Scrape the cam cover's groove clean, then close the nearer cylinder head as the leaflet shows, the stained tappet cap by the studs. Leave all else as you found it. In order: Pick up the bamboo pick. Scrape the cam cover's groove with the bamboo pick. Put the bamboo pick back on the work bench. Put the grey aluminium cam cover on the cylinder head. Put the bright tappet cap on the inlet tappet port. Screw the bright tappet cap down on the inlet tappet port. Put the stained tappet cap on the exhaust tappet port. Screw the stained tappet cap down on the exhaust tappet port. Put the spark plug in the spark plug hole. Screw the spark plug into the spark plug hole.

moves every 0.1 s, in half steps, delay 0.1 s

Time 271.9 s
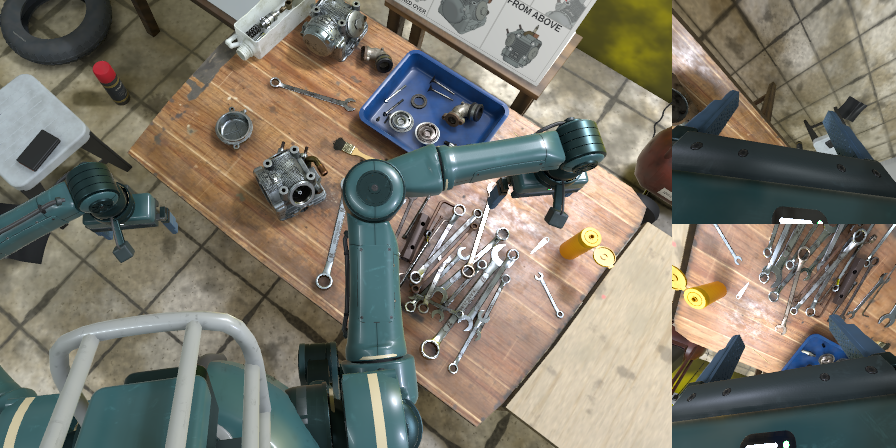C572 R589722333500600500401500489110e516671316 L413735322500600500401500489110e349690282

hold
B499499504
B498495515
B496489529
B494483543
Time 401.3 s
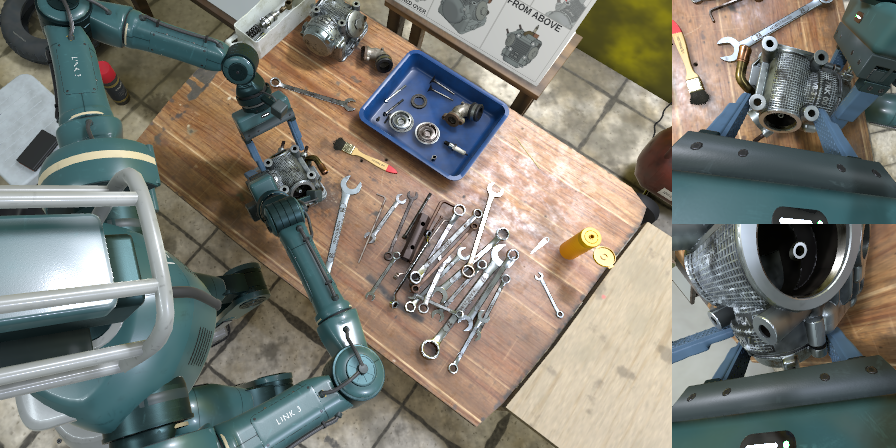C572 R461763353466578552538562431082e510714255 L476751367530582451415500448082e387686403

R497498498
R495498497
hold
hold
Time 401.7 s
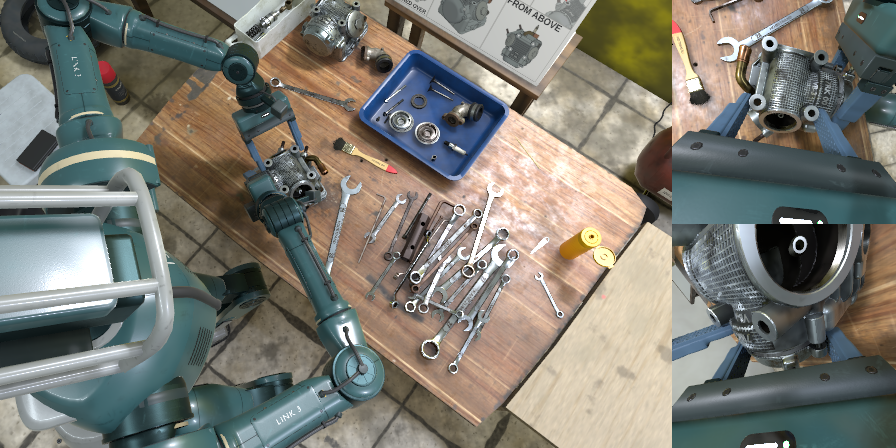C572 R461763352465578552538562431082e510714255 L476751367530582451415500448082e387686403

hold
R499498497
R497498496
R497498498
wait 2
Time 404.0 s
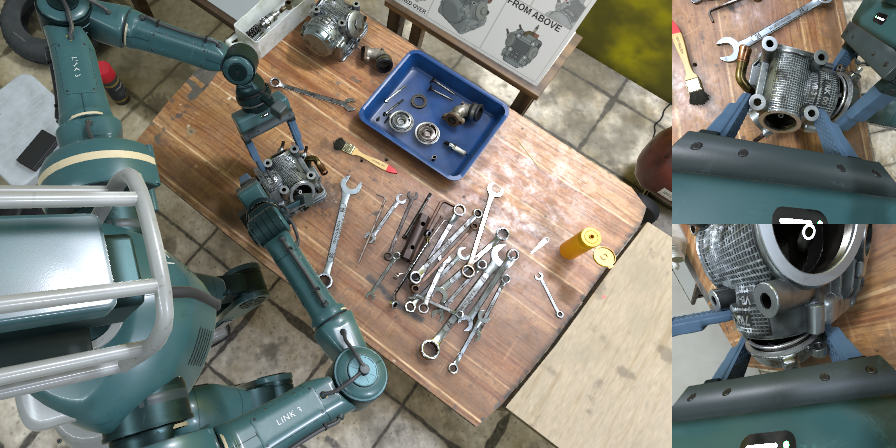C572 R460763351475577558547562438082e511712254 L476751367530582451415500448082e387686403

R506510501
R506508501500502500500
R506506501496502507500
R506504501489502515500
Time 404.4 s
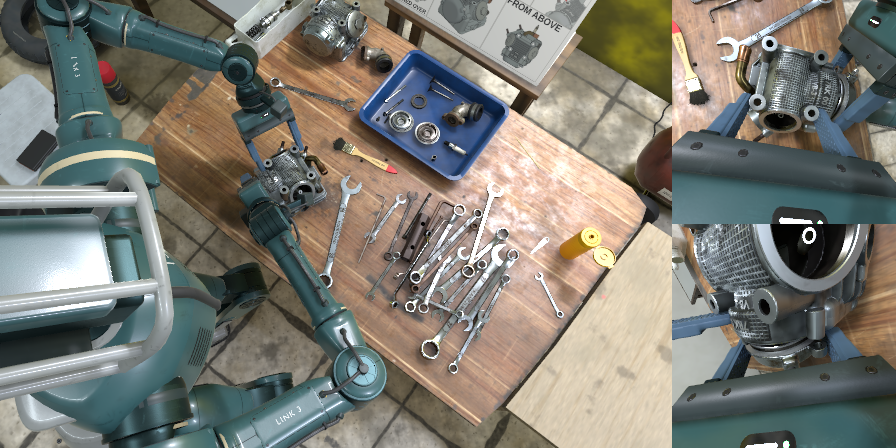C572 R461764352475577559548562438082e511712255 L476751367530582451415500447082e387686403

R506504501487502515500
R506502501489500515500
R504502500493500508500
R504502500
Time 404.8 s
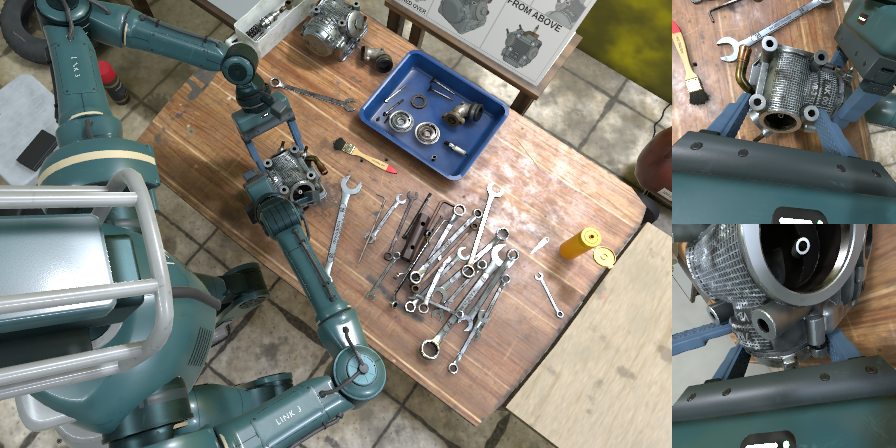C572 R461763353466577553540563434082e510712255 L476751367530582451415500447082e387686403

hold
hold
R510500503499502502500
R514498508
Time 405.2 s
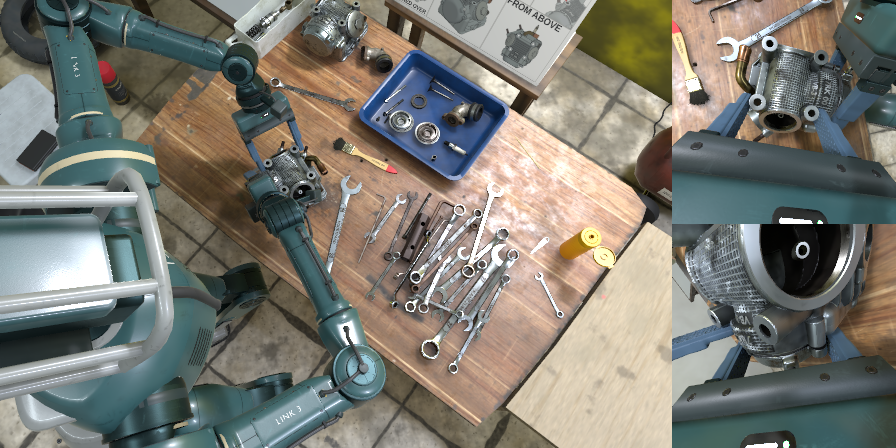C572 R461763353465578552540563433082e510712255 L476751367530582451415500447082e387686403

R517500510
R519500511501502498500
R522500510
R524500511
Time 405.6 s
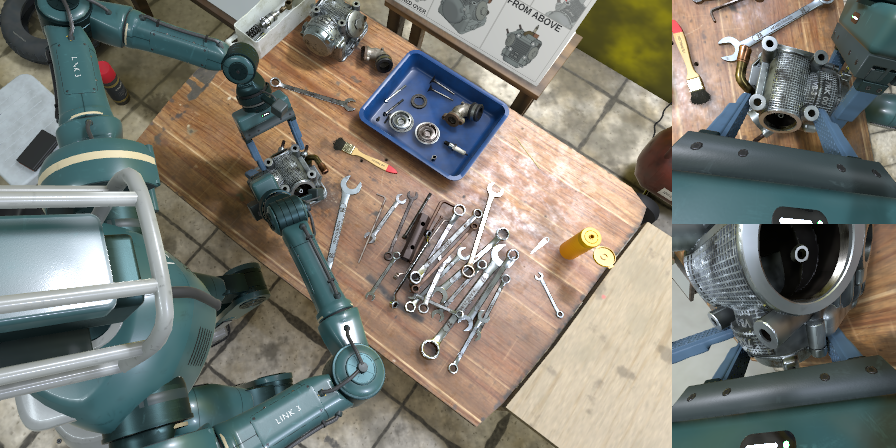C572 R462763353463578551539563432082e510713256 L476751368530582451415500447083e387686403

R525500512
R525500512
R527500513
R527500513
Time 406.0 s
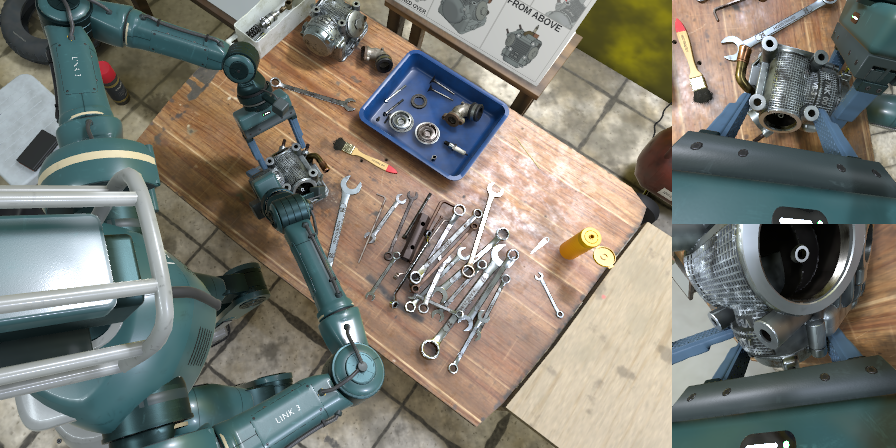C572 R462763354463578551539563433082e510713256 L477751368531582451416500446083e387686403

hold
hold
R528500511
R529500514
R529500514
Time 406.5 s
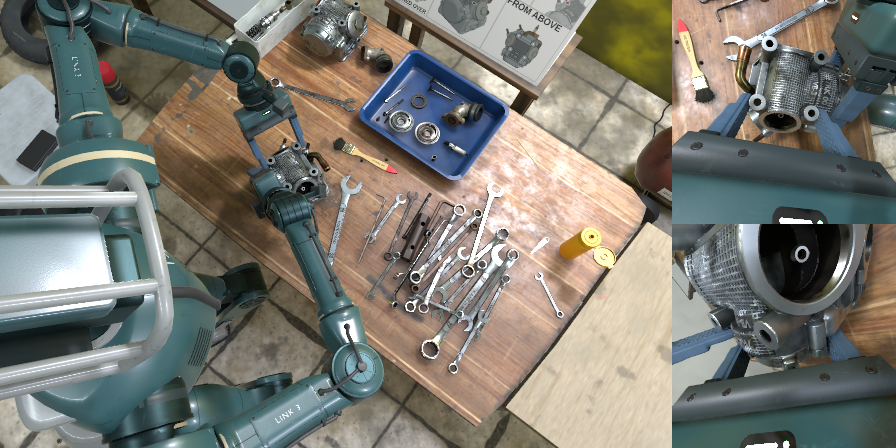C572 R463763354463578551540563433082e510713256 L477751369532582452416501446082e387686403

hold
R528500511
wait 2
R530500512
R533500514
hold
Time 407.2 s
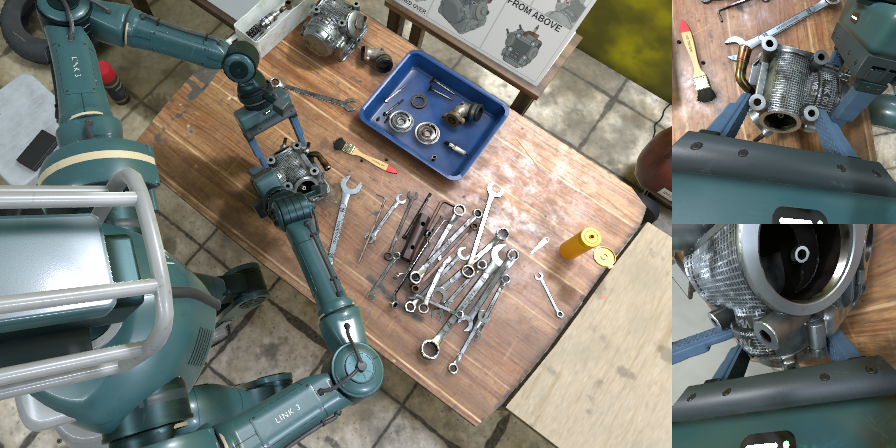C572 R463763355463578551541563434082e510713256 L477751369532582452416501446083e387686403

hold
hold
R516498504
R502498497
R493498492
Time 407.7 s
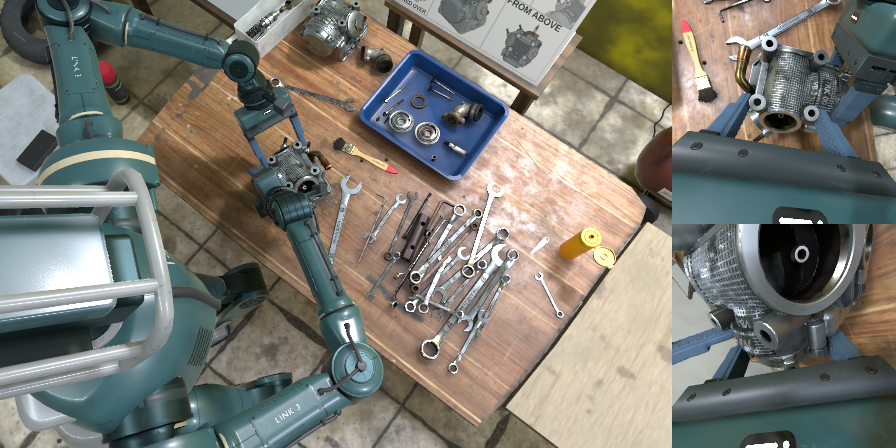C572 R463763355463578551541563434082e510713256 L477750369532582452416502446082e387686403

R491498491
R494498494
hold
hold
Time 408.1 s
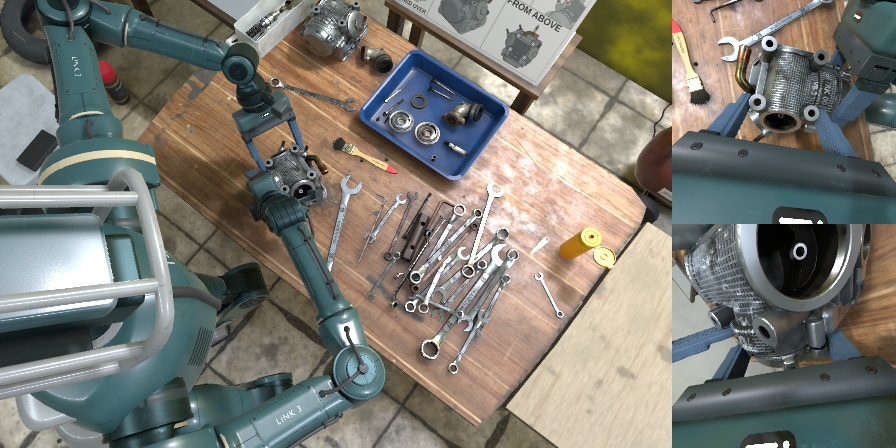C572 R461763353465578552538563432082e510713255 L476751367530582451415500447082e387686403

hold
R497500498
R495500497
hold
hold
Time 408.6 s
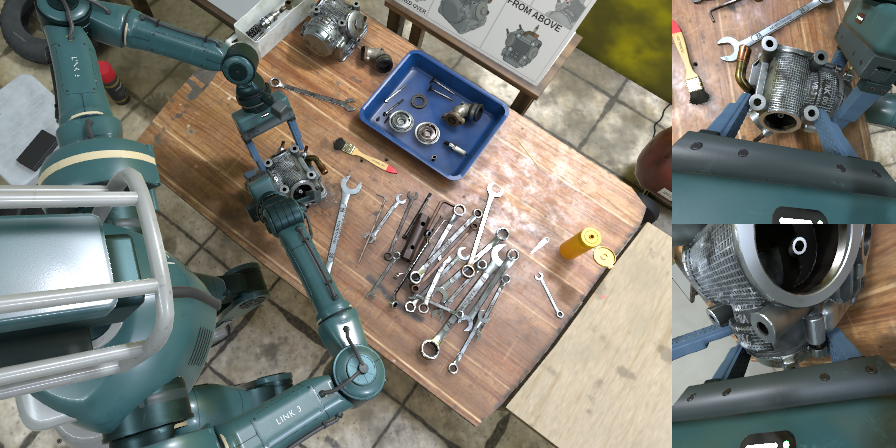C572 R461763352465578552538563432082e510713255 L476751367530582451415500447082e387686403

hold
R498498499
R497498496
hold
R498500499
hold
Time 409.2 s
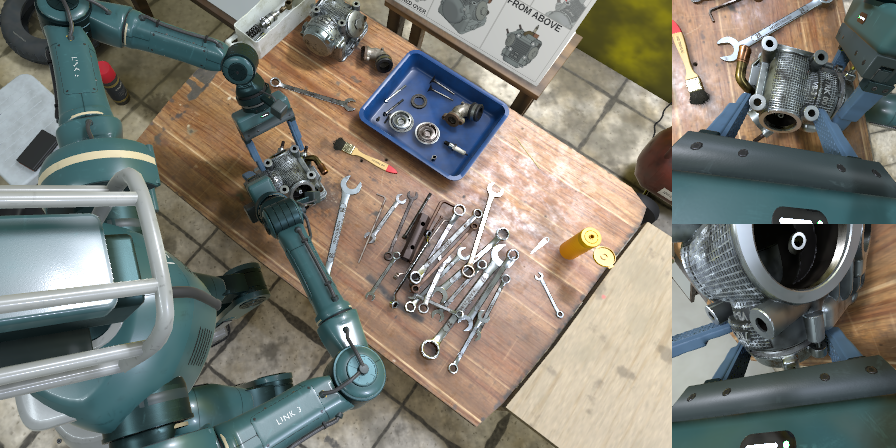C572 R460763352465578552538563432082e510713255 L476751367530582451415500447082e387686403

hold
R492498493
R484500488501500498500e504494497
R482500487e503494499
R483500490e503496499
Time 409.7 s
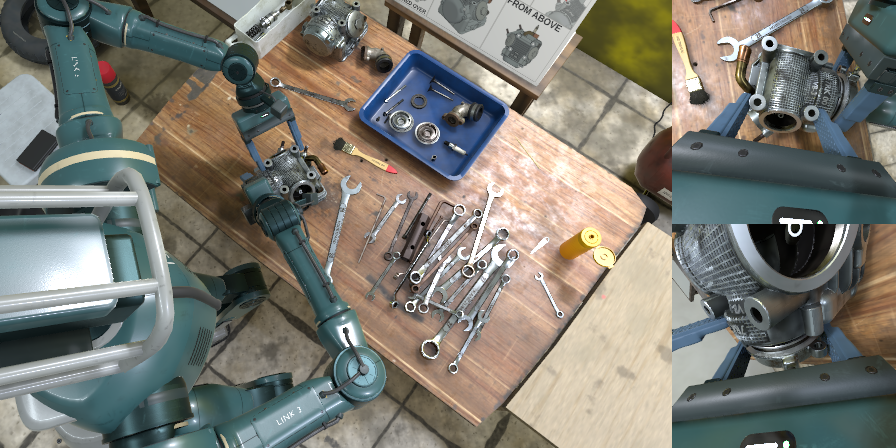C572 R459763351465578552539563432082e511713255 L476751367530582451415500447082e387686403

R489500491
hold
hold
hold
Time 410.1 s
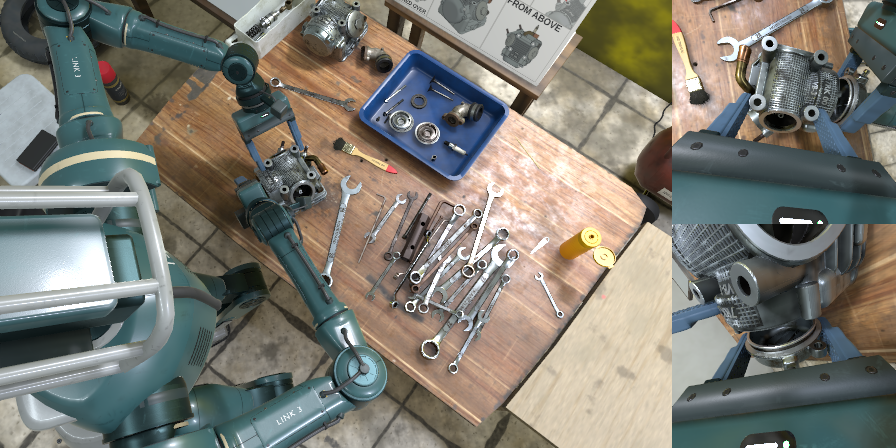C572 R456763349466578552539563432082e511712255 L476751367530582451415500447082e387687403

R506500506505498491500 Le505490503
R514498512510498483500
R515498513511500481500
R514498508512500484500
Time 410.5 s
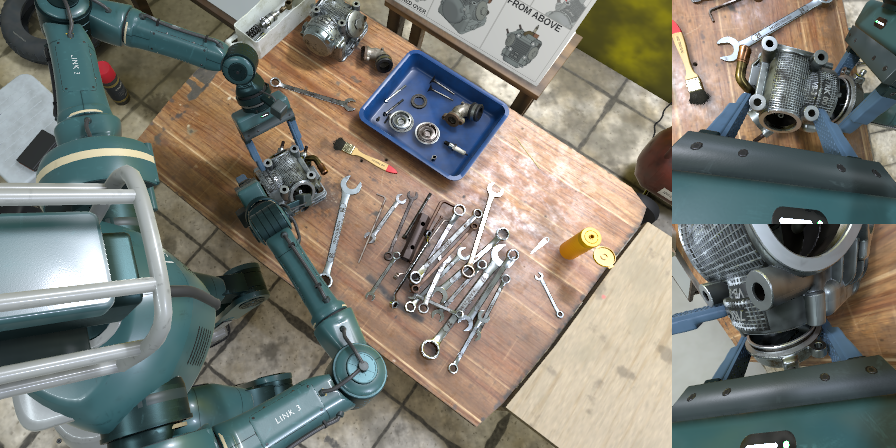C572 R458763351472578555544562435082e511710255 L476751367530582451415500447082e387685403

R512498507
R512498507502500497500
R508502507
R505506503
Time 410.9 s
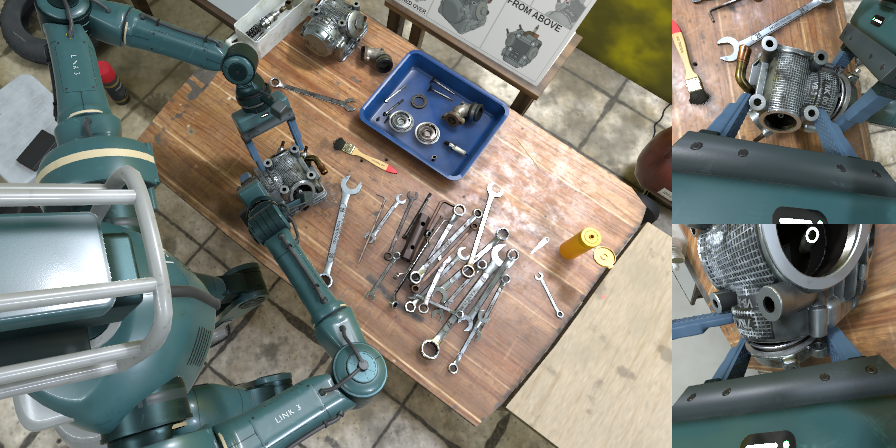C572 R460763352476578558548562438082e511710256 L476751367530582451415500447082e387685403

R505508503
R505508503
R505506503496502507500
R505504503489502515500
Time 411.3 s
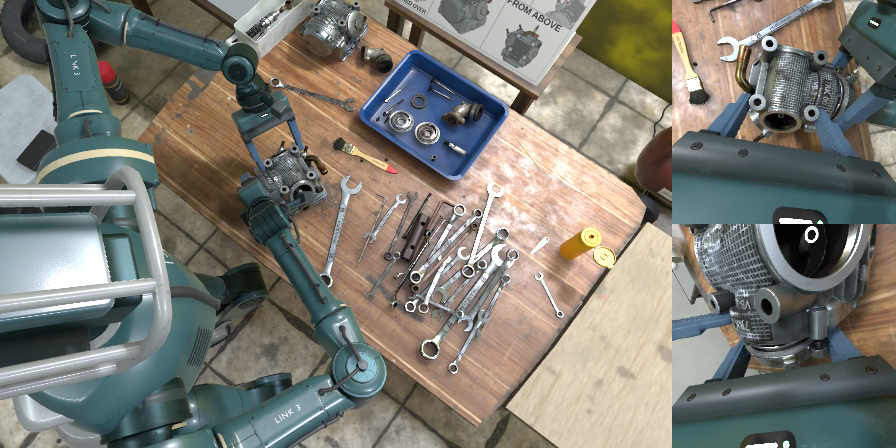C572 R460764352475577558548562438082e511710256 L476751367530582451415500447082e387685403

R505504503488502516500
R503504504490500513500
R503502504493500508500
R503502504
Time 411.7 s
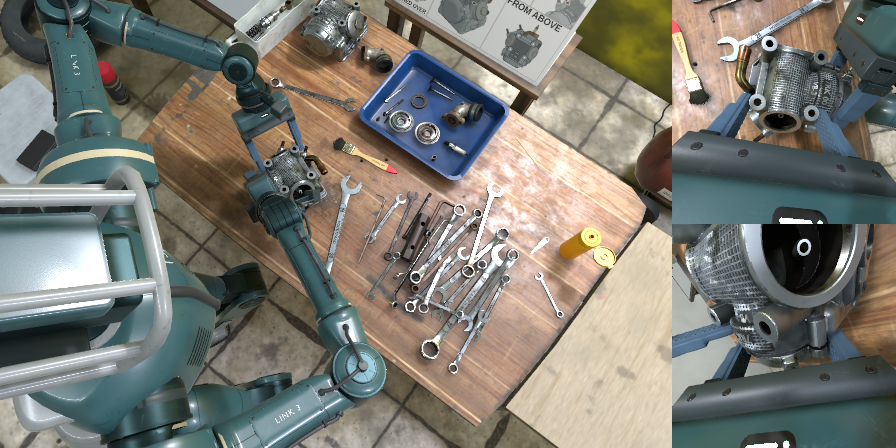C572 R461763353466578552540563433082e510710256 L476751367530582451415500447082e387685403

hold
hold
R509500505500500500500
R514498508499500502500
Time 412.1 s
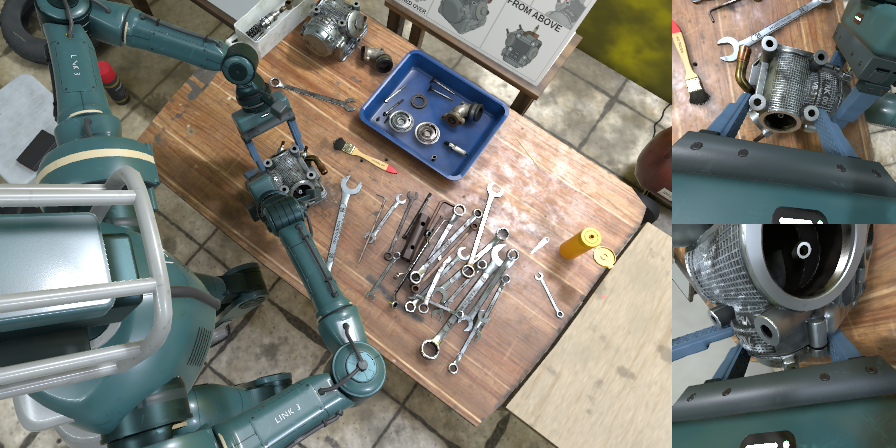C572 R461763353465578552540562433082e510710256 L476751367530582451415500448082e387685403

R517498510
R519498511
R521498512
R524498511
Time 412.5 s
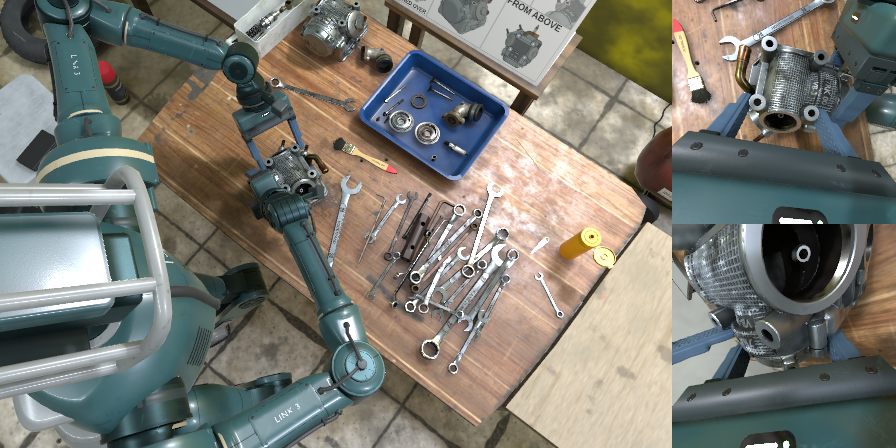C572 R462763353463578550540562432082e510710257 L476751368531582451415500447083e387685403

R524498511
R525498512
R525498512
R525498512
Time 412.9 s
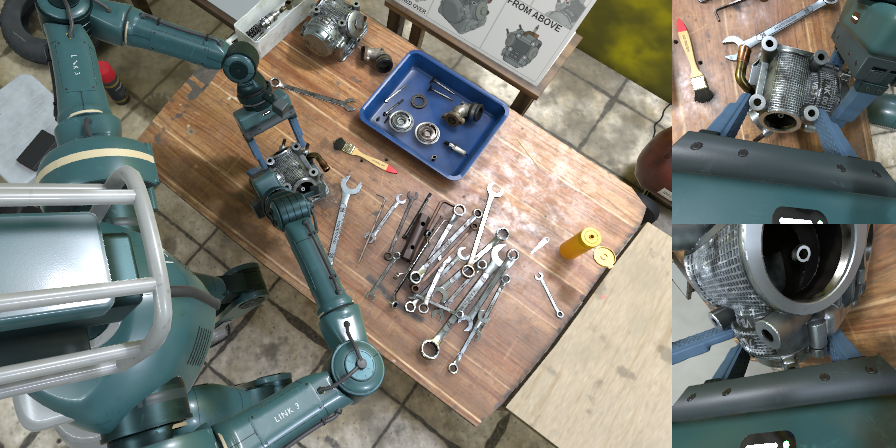C572 R463763354463578550540562433082e510711257 L477751369531582452416500446083e387685403

R525498512
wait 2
R525498512
R529498514
hold
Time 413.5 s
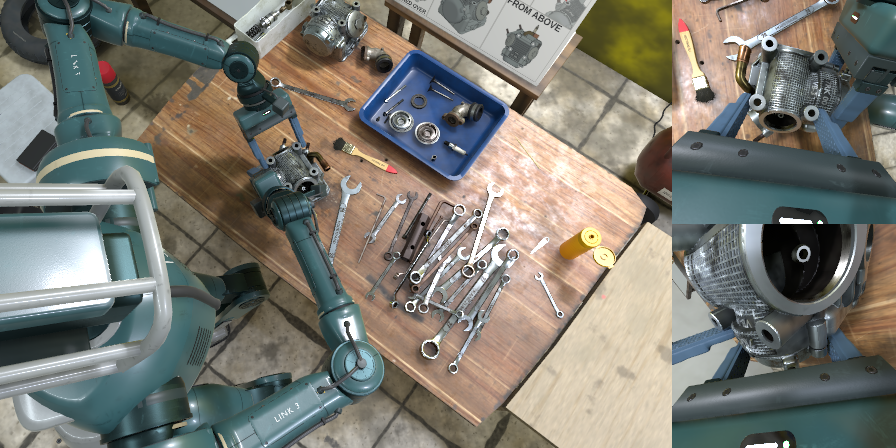C572 R463763354463578550541562433082e510711257 L477751369532582452416501446082e387685403

hold
hold
R527498513
R531498515
hold
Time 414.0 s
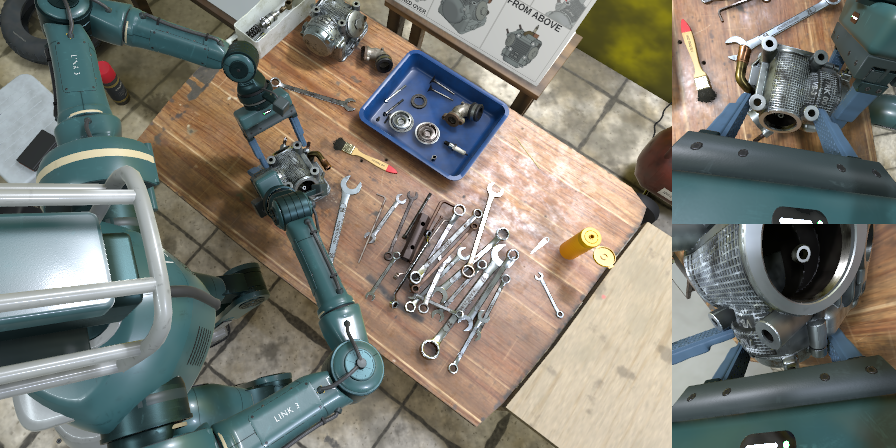C572 R463763355463578550541562433082e510711257 L477750369532582452416501445082e387685403

hold
hold
R516498504
R502498497
R493498492
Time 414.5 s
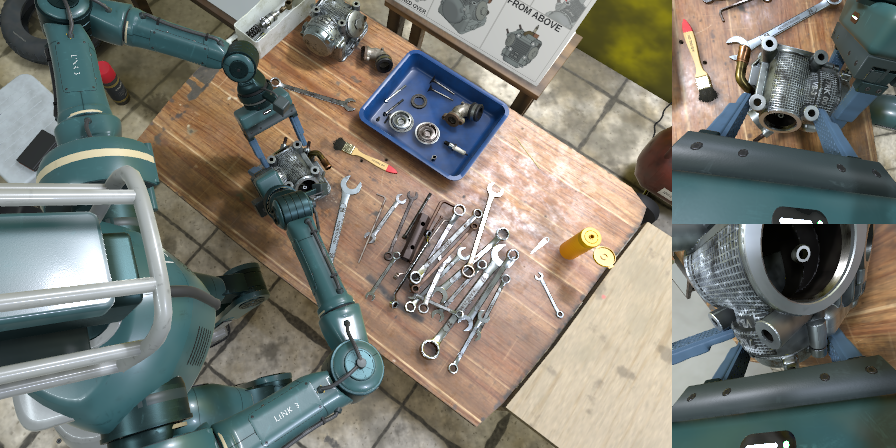C572 R463763355463578550541562433082e510711257 L477750369533582453416502445082e387685403

R489498491
R494498494
Re503494499
hold
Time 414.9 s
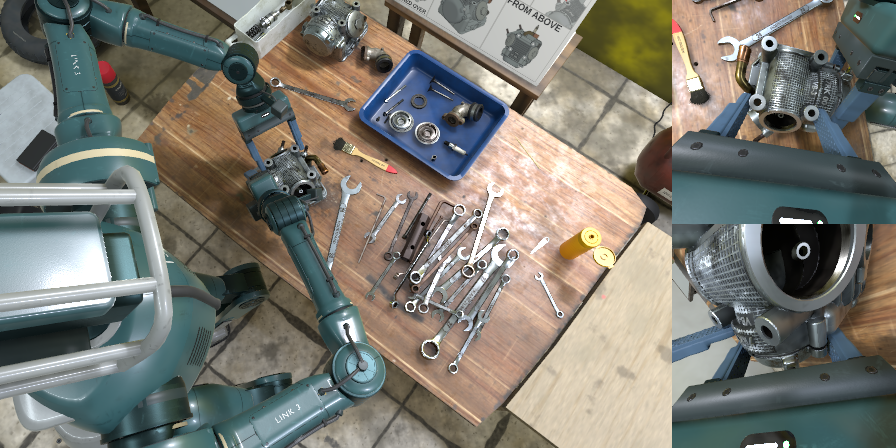C572 R461763353465578551539562432082e510711256 L476751367530582451415500447082e387685403

hold
R498498499
R495498497
hold
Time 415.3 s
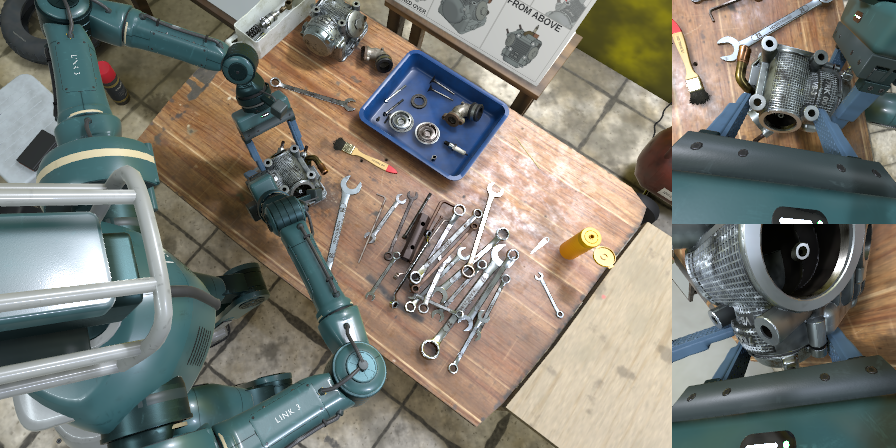C572 R461763353465578551539562432082e510710256 L476751367530582451415500447082e387685403

hold
hold
R498500499
R497500498
hold
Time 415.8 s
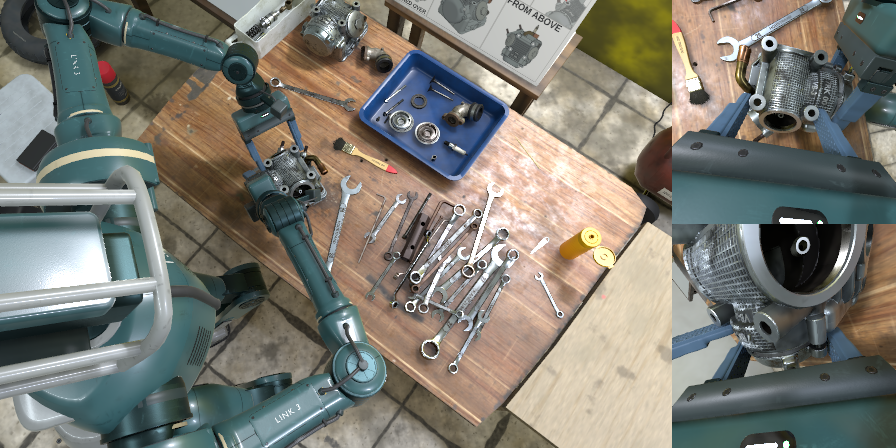C572 R460763352465578551539562432082e510710256 L476751367530582451415500448082e387685403

R499498497
hold
hold
R491500495
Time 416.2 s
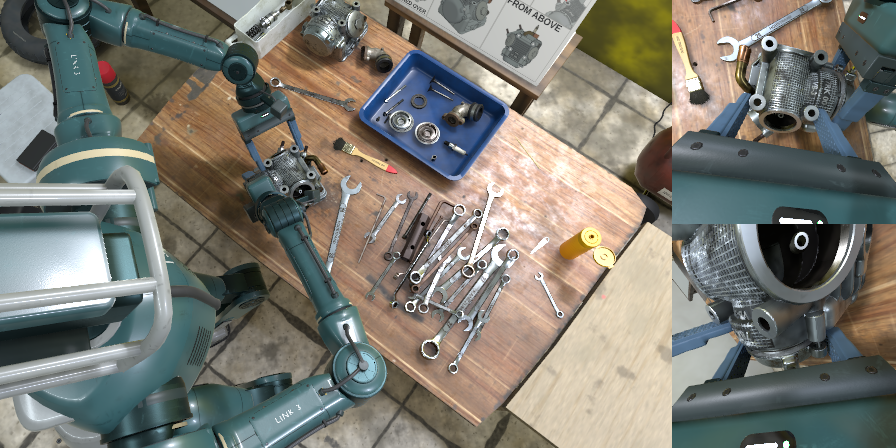C572 R460763352465578551539562432082e510710256 L476751367530582451415500448082e387685403

R484502491
R480502491501500498500
R482502492
R487500495
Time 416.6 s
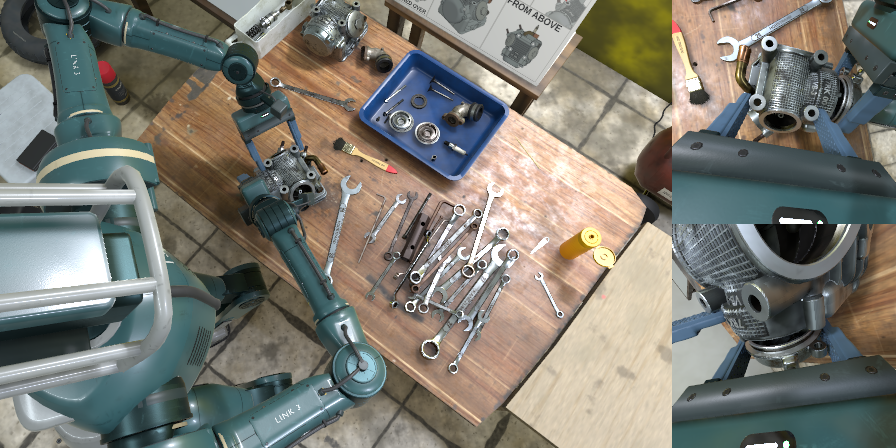C572 R457763351465578552540562432082e510710256 L476751367530582451415500448082e387685403

hold
hold
hold
R508498502506502490500
R518496505513504482500
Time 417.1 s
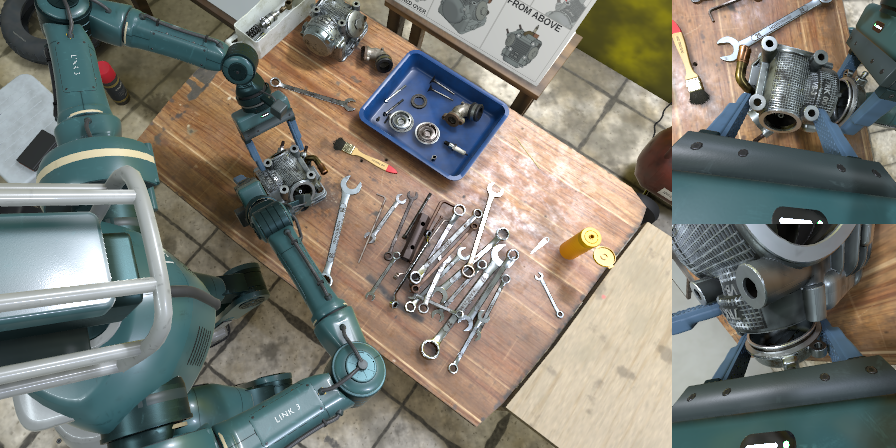C572 R456763350465578552540562432082e510710256 L476751367530582451415500448082e387685403

R519496506513502482500
R518498505509500484500
R515498506506500490500
R512498507
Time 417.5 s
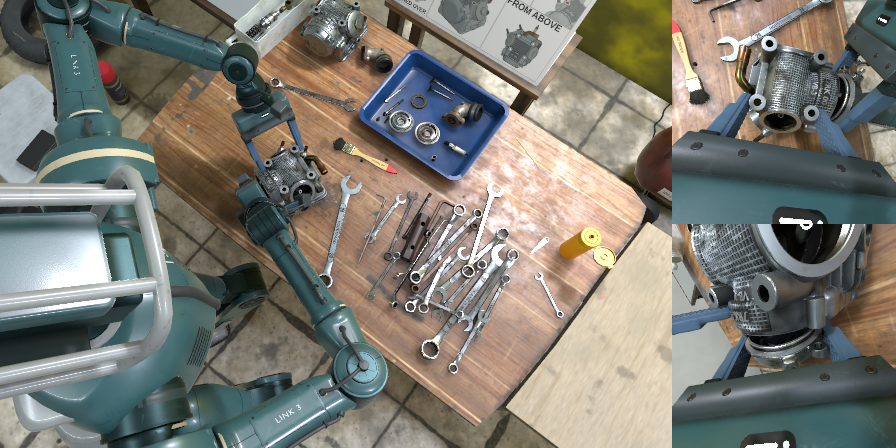C572 R460763351476578558547562437082e511709255 L476751367530582451415500448082e387685403

R508502507
R505508503
R504510500
R504512500497502501500
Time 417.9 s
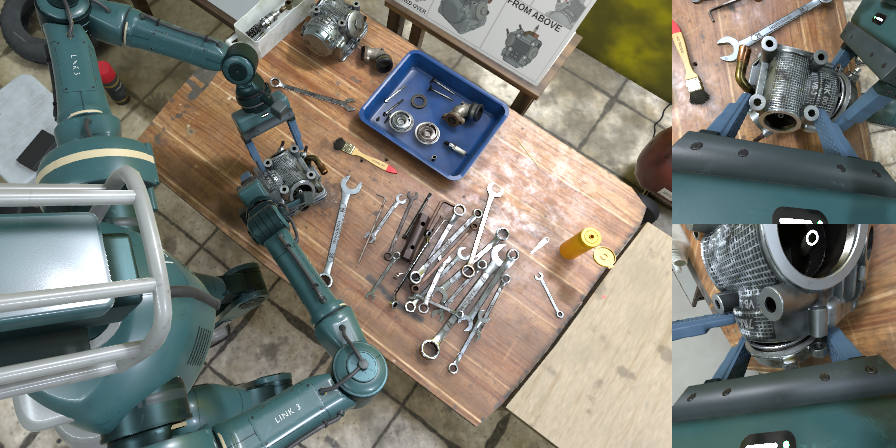C572 R461763352477577559548562438082e511709256 L476751367530582451415500448082e387685403

R504512500493502508500
R504510500489502515500
R504510500487502518500e498500503
R506508501488502516500e498496508
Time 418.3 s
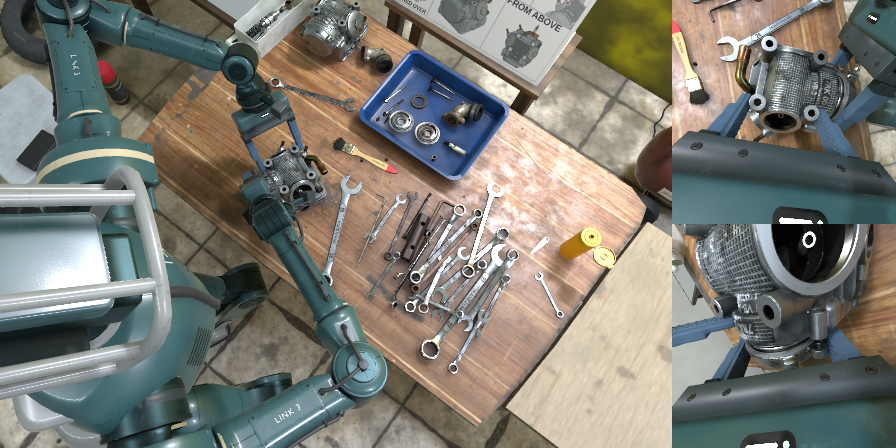C572 R461763353472578556544563436082e511709256 L476751367530582451415500448082e387685403

R507502504492502509500e498500503
R505498503e499500502
R505498503e500498500
Re501494503
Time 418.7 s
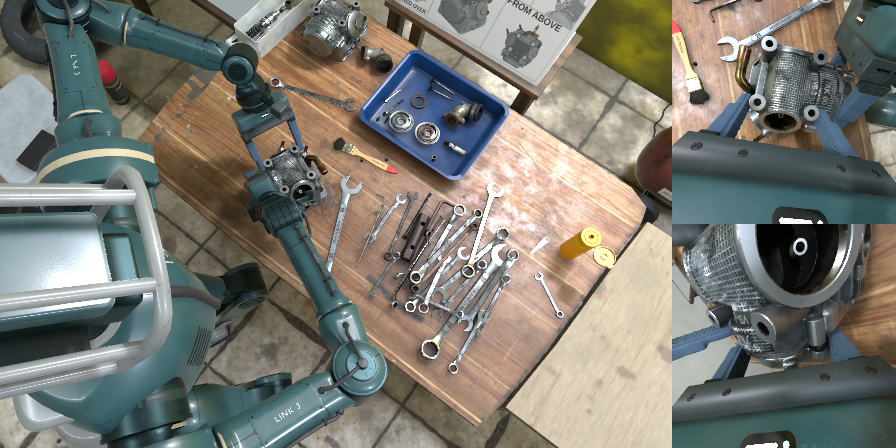C572 R461763353467578552539562432082e511709256 L476751367530582451415500447082e387685403

hold
hold
R495500497
R484500491
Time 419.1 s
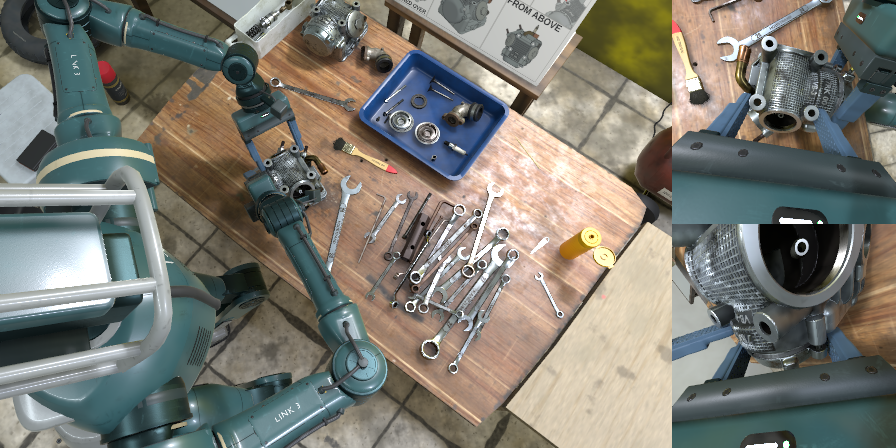C572 R461763353467578552539562432082e511708257 L476751367530582451415500448082e387685403

R475500484500500500500
R475498484
hold
R495500497
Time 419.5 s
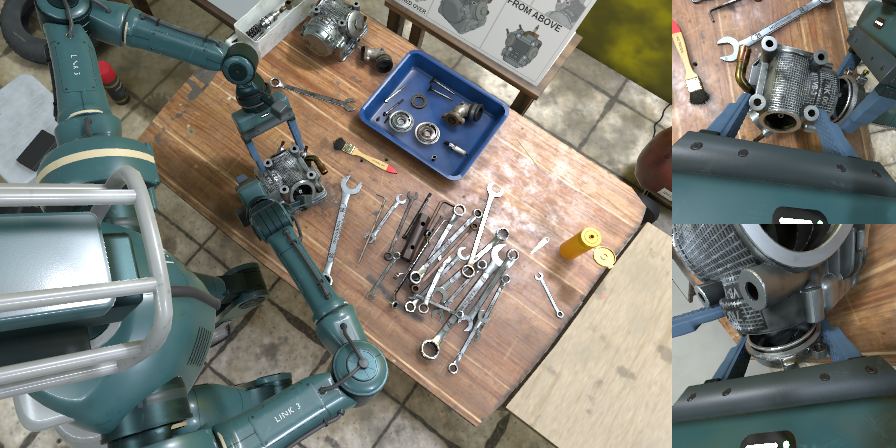C572 R457763350467578553539562432082e511708256 L476751367530582451415500448082e387685403

hold
hold
R507498504503498495500
R515498506507498488500
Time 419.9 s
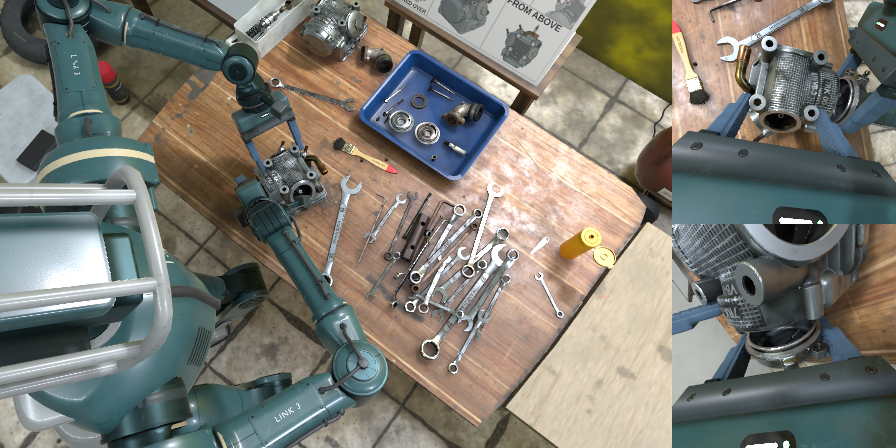C572 R456763350467579553540562432082e511708256 L476751367530582451415500448082e387685403

R518498505509498484500
R515498506511500485500
R514498508
R512500507502500497500
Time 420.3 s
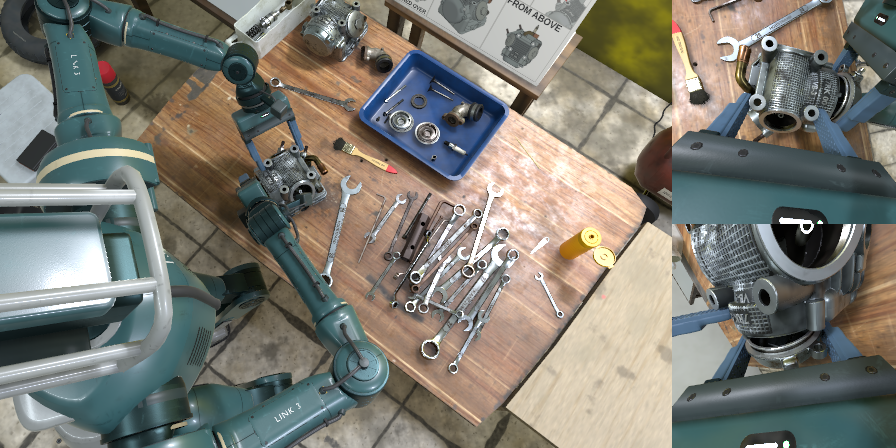C572 R460763351475578557547562437082e511707256 L476751367530582451415500448082e387685403

R509502505
R505506503
R504512500
R504514500499500502500
R504512500493500508500
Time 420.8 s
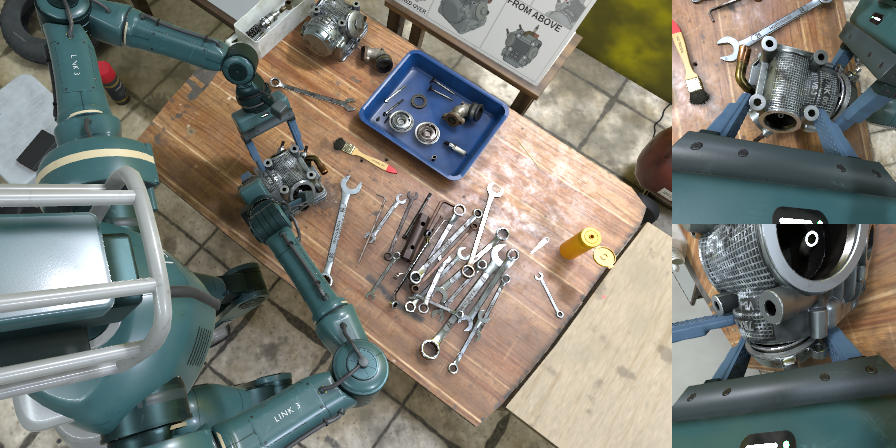C572 R461763352475578558547562437082e511707256 L476751367530582451415500448082e387685403

R504512500488500516500
R504510500486502517500
R506508501488502514500
R507506504492502509500
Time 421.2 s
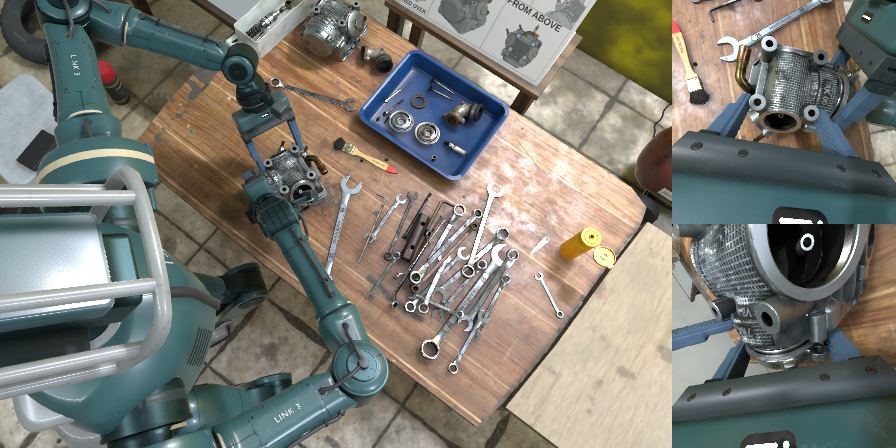C572 R461763352468578554542563434082e511707256 L476751367530582451415500448082e387685403

R508500502
hold
hold
R505498503500502500500
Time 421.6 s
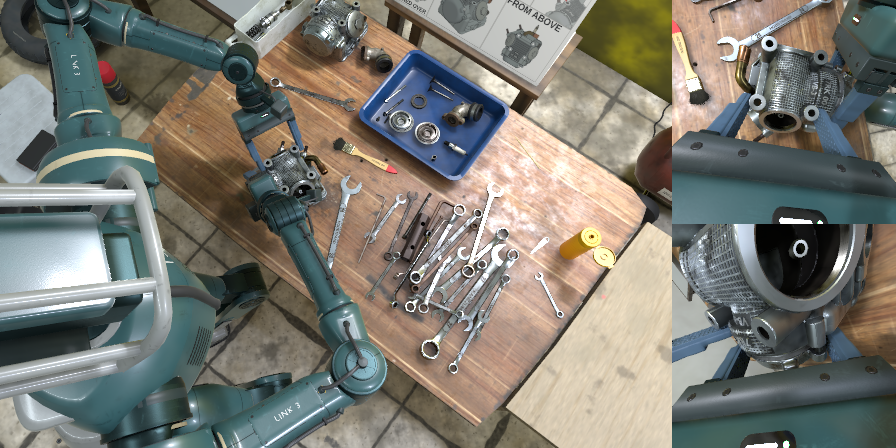C572 R461763353464578551539562432082e511708257 L476751367530582451415500448082e387685403

R507498504
R509500505500500500500
R510500506
hold
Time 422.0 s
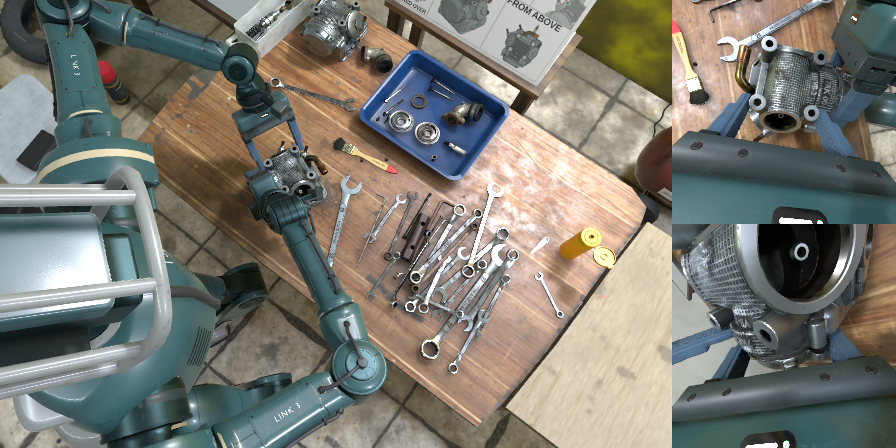C572 R461763353462578550538562432082e510708257 L476751367530582451415500448082e387685403

hold
R505500503 L499500497500502500513
R503500502
hold
R502502501 L499496502
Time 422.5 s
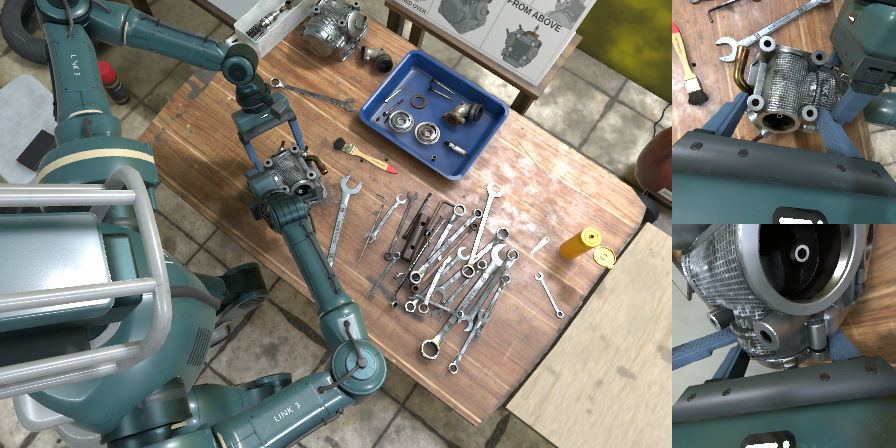C572 R461763353463578550538562432082e510708257 L476751367530582451415500448094e387685403

L492478514
L484458525
L466458524
L450468516
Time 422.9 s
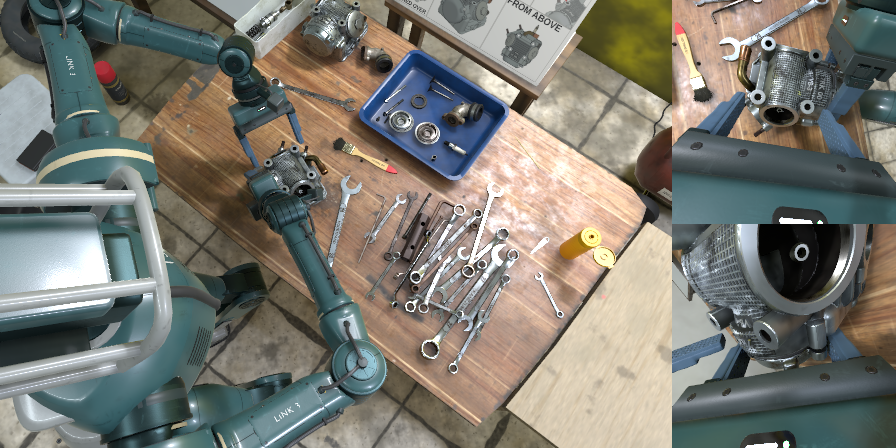C572 R461763353463578550538562432082e510708257 L474746370530582451414500448095e384684402

L439484502
L434498491
L434510479493494496500
L438516472485486489500e424482444
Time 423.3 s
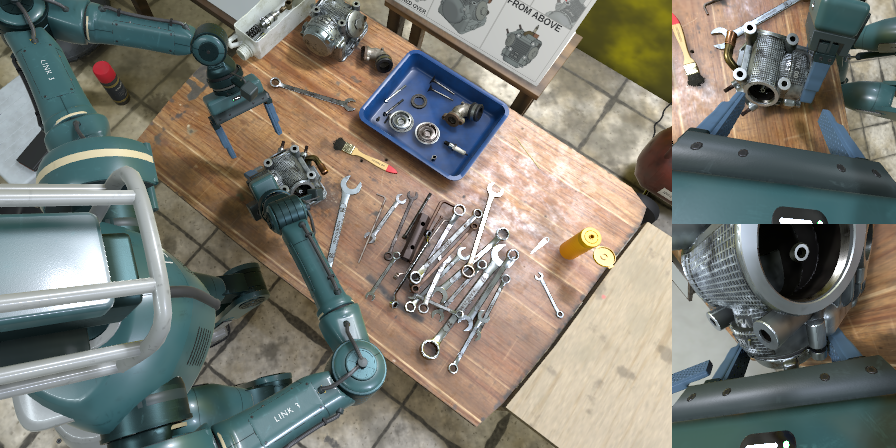C572 R461763353463578550538562432082e510708257 L461742371530582451414500448095e372680395

L448520466475476479500e421494433
L457524462465466469500e420510423
L460528461458462465500e425536417
L466526463459466468500e437554421
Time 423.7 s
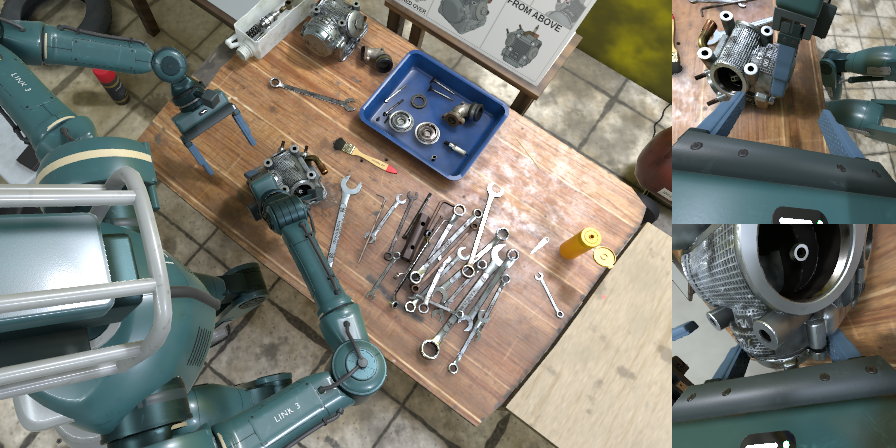C572 R461763353463578550538562432082e510708257 L450746364550566444425502434095e355678381

L479516477474480481500
L491506491
hold
hold
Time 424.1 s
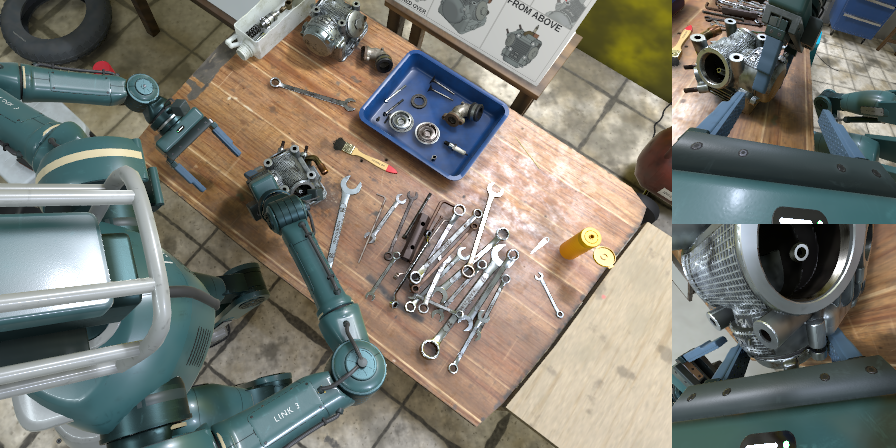C572 R461763353463578550538562432082e510708257 L445750359569546443437499423095e346686370

L504504493500500500460
L507508488500500500460
L510510487500500500460
L510510487500502500460
